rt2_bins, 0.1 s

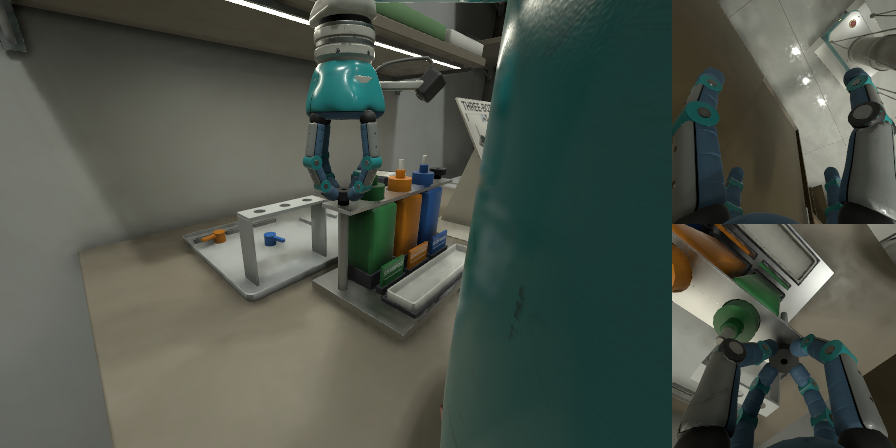R 274 -355 151, -1 0 -100, 34 94 -1, 20, tips 0 -16 123, 17 0 123, 0 17 122, -17 0 123. L 359 397 278, 0 0 -100, 0 -100 0, 126, tips 0 73 123, 73 0 123, 0 -73 123, -73 0 123. Base. Head -60 20. Camera 123 -81 223, 47 -81 -35, -86 -51 0

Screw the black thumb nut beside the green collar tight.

0 128 128 128 128 128 128 243 128 128 128 128 128 128 128 128 128 128 128 128 128 128 128 128 128 128 0 128 128 128 128 128 128 128 128 128 128 128 128 128 128 128 128 128
